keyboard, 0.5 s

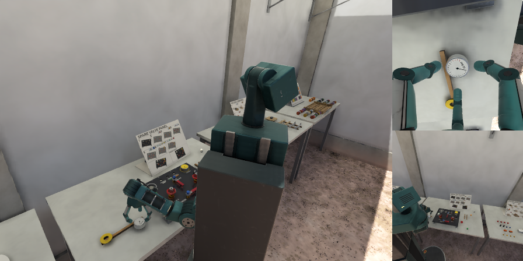R -249 825 760, 0 100 0, 13 0 -99, 69, tips 0 -43 152, 37 21 152, -37 21 153. Base. Camera 899, 2 42 91, 100 -4 0

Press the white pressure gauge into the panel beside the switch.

> a1 f17
